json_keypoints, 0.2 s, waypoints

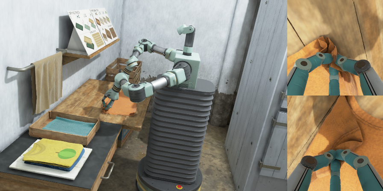R 528 -91 868, 41 5 -91, -90 -16 -41, 0, tips 0 -5 147, 5 4 148, -10 6 147. L 531 234 833, 41 0 -91, 90 15 40, 3, tips 0 5 147, 10 -7 146, -8 -7 147. Base. Camera 106 1920 1593, 9 -93 -35, -98 -14 11
{"right": {"points": [478.8, -97.0, 977.6, 536.7, -89.1, 872.3, 518.8, -92.2, 864.1], "thumb": [0.0, -4.6, 147.4], "index": [5.4, 3.8, 147.7], "middle": [-10.0, 6.3, 147.0]}, "left": {"points": [482.6, 234.4, 942.2, 541.6, 236.1, 837.1, 521.1, 232.6, 828.0], "thumb": [0.0, 4.9, 146.7], "index": [9.8, -7.3, 146.2], "middle": [-8.0, -7.2, 147.4]}, "base": [0.0, 0.0, 0.000]}

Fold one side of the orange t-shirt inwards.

{"right": {"points": [464.6, -98.1, 965.0, 539.5, -87.8, 867.4, 487.5, -97.1, 843.7], "thumb": [0.0, 24.0, 127.0], "index": [-27.4, -15.9, 116.3], "middle": [22.4, -13.2, 118.4]}, "left": {"points": [482.1, 234.2, 941.7, 555.0, 238.5, 842.8, 506.9, 230.2, 821.4], "thumb": [0.0, -22.1, 127.3], "index": [-20.7, 12.0, 120.3], "middle": [24.2, 14.3, 118.5]}, "base": [0.0, 0.2, 0.000]}
